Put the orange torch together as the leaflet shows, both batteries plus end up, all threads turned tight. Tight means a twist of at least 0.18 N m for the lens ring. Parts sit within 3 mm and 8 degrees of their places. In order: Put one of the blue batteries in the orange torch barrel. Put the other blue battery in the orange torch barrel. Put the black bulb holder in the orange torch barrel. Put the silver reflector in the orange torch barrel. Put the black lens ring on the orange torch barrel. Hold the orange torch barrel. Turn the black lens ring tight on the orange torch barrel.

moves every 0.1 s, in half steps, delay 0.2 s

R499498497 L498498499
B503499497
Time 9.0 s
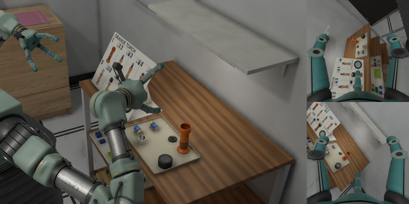C533 R505658505543526587590491458142t500418647i571541647m429541647e493685400 L408679594579535450440534428142t500582647i571459647m429459647e320713609

B512497488
B525495475
B537492462
B546489453
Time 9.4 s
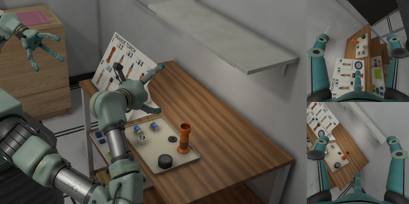C533 R508658503545526585589491455142t500418647i571541647m429541647e495685399 L414679595578535448438534430142t500582647i571459647m429459647e328713613

R507502503 B553487446
B556486443
B555486443
B551487447
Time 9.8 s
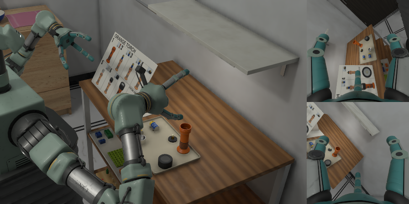C533 R529659496557527578582491443142t500418647i571541647m429541647e499685393 L449680600569535437428533439142t500582647i571459647m429459647e365713630

B545489453
B536492463
B524495475
B511497488
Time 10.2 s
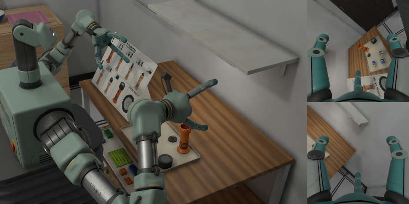C533 R545658484567527569573492433142t500418647i571541647m429541647e502685388 L480680599560536428420533450142t500582647i571459647m429459647e400713639

hold
hold
hold
hold
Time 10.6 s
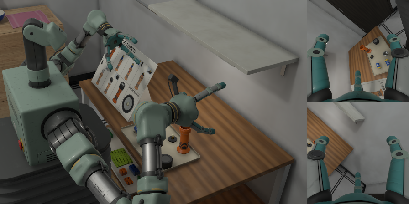C533 R546658482568526568572491431142t500418647i571541647m429541647e502685386 L484679598559535427419534451142t500582647i571459647m429459647e406713640

hold
hold
hold
hold
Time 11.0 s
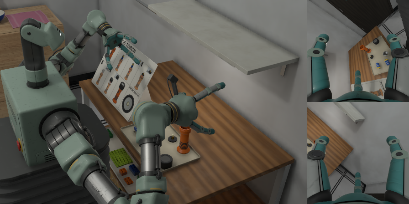C533 R547658482568527568572492431142t500418647i571541647m429541647e502685386 L485680598559535427419533451142t500582647i571459647m429459647e406713640

hold
hold
hold
hold
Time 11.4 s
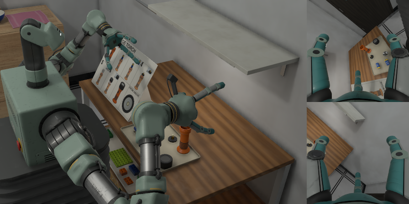C533 R547658482568526568572491431142t500418647i571541647m429541647e502685386 L484679598559535427419534451142t500582647i571459647m429459647e406713640

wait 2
Re505504505
Re513514510
Re520520517
R497504508502500502500t500507500i494497500m506497500e522518518 L497506506500498502500t500493500i494503500m506503500
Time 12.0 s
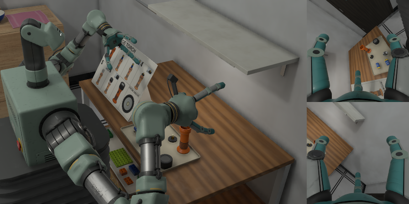C533 R547658482568527568572491431142t500418647i571541647m429541647e503685387 L484679598559535427419534451142t500582647i571459647m429459647e406713640

R491522529501498506500t500512500i490494500m510494500e524508518 L493522517501494504500t500488500i489506500m511506500
R486542550503494517500t500511500i490494500m510494500e525496520 L491540531502488510500t500489500i490506500m510506500
R481556570506490527500t500509499i491495499m509495499e538498532 L488550537503478517500t500491500i491506500m509506500
R479564580506488537500t500506500i491495500m509495500 L488552539504470525500t500494500i491506500m509506500
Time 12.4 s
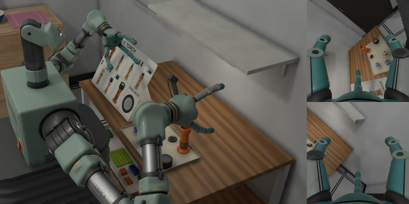C533 R547660484568527568572493431130t500427647i563537647m437537647e506687390 L484681599559536428420533450130t500573647i563463647m437463647e403714640

R479568584507488546500t500505500i490495500m510495500 L486550536506464529500t500495500i490506500m510506500
R479570586507486548500t500505500i490494500m510494500 L488550537508460530500t500495500i490505500m510505500
R479568586504488549500t500507500i490494500m510494500 L489550535508458530500t500493500i490505500m510505500
R479568586504488549500t500508500i490494500m510494500 L489550535506456529500t500492500i490505500m510505500
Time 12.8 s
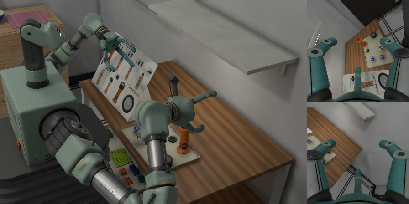C533 R544670496558537573576509435109t500435647i552531647m448531647e515690398 L483689605564545438424524439108t500565647i552470647m448470647e395713641

R479568586502490551500t500508500i490494500m510494500 L489548535504454527500t500492500i490506500m510506500
R479568586500490551500t500508500i490494500m510494500 L489550535504454525500t500492500i490506500m510506500
R481568586500492553500t500508500i490494500m510494500 L489550533505454523500t500492500i490506500m510506500e466494499
R481570586498492552500t500509500i490494500m510494500 L489552533505454523500t500491500i489506500m511506500e472496498
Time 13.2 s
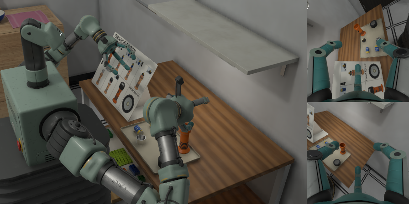C533 R540681509542548577574530440085t500444647i541524647m459524647e524696411 L482698611569557455437516424085t500556647i541476647m459476647e388710641

R481570584496494552500t500510500i489494500m511494500 L491552531505452521500t500491500i489506500m511506500
R481570584494494552500t500512500i490494500m510494500 L492554527505450519500t500489500i495503500m505503500
R479570584494496552500t500512500i495497500m505497500 L492556523505450517500t500488500i495503500m505503500
R479570586492496551500t500512500i496497500m504497500 L493558519503450517500t500487500
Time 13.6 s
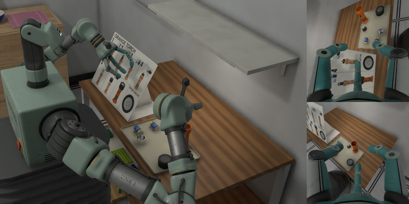C533 R537692522524558577566549443059t500455647i529517647m471517647e529702424 L480706617570566473456511411059t500545647i529483647m471483647e383710641

R479570586490496549500t500512500e517548598 L494560515504450515500t500497499i495503499m505503499
R481570586488496549500t500506498i489494496m511494496 L495562509504452513500t500489496i484510493m516510493
R481570586488498549500t500502500i499500500m501500500 L495562503505462509500t500497500i500500499m500500499
R481570586486498550500t500502500 L496552499503472505500i503498501m496498501
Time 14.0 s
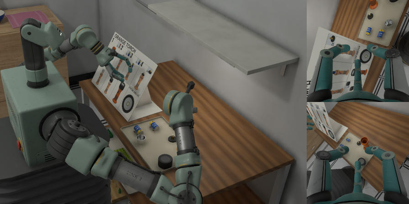C533 R534703535506566575552562442041t500470647i524514647m476514647e532709438 L480715621569572492479510403045t500534647i525485647m475485647e381710640

R481570586484498548500 L496536497t500501502
R480570588483500546500
R480574590486500538500
R477578596487500528500
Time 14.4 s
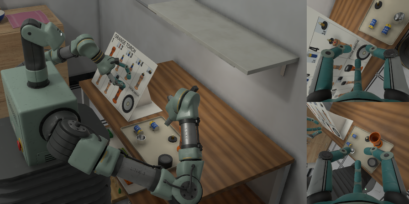C533 R531714548487570570536569437038t500473647i523513647m477513647e533714452 L479723621567574504493511401043t500530647i525486646m475485646e381712639

R474584601493500517500e477546594 Li501500500
R474588605e469550592
R473592607e463552591
R471594607e460548589
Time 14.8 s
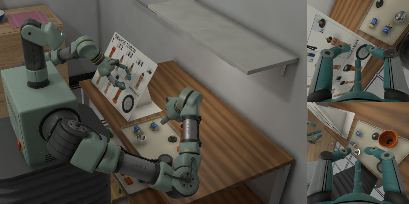C533 R527726563476572565526569433038t500473646i523514647m477514647e530720466 L479724621567574504494511401044t500530647i525485647m474485647e381712639

R472596605e456546586
R475600595e453546578
R478604576e452548559
R483600556e455546544
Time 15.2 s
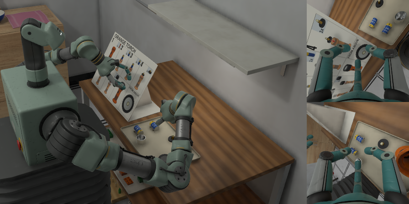C533 R523741579475572565525569432038t500473646i523514647m477514647e524727479 L479724621567574504494511401044t500530647i526485647m474485647e381712639

R485584542
R487562532
hold
hold
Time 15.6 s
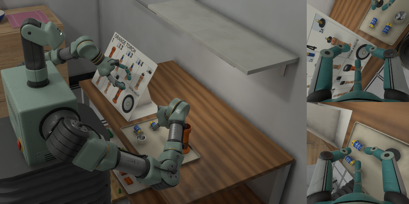C533 R520755588476572565525569432038t500473646i523514647m477514647e518733485 L479724621567574504494511401044t500530647i526485647m474485647e381712639

R498504502
hold
hold
hold
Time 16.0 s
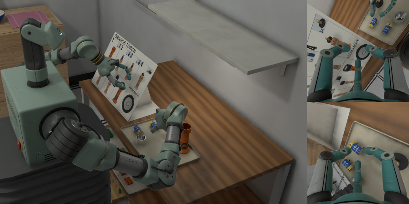C533 R519759591476572565525569433038t500473646i523514647m477514647e517734486 L479724621567574504494511401044t500530647i526485647m474485647e381712639

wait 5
R499494496 L499496496
L499494496
hold
hold
hold
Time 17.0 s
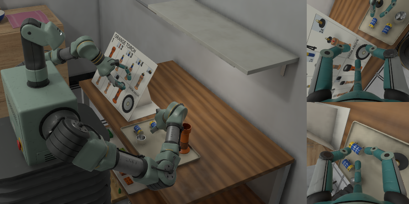C533 R519759590476572565525569433038t500473646i523514647m477514647e517734486 L479724621567574504494511401044t500530647i526485647m474485647e381712639

R493506505500502500500
R488516514
R484524524500504500500
R486528526
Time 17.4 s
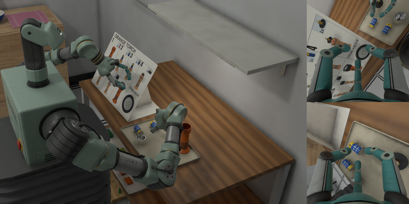C533 R519759591476572565525569432038t500473646i523514647m477514647e517735486 L479724621567574504494511401044t500530647i526485647m474485647e381712639

R488524524
R491522519t500504500i496498500m504498500
R494512513t500505500i495497500m505497500
R495508507t500505500
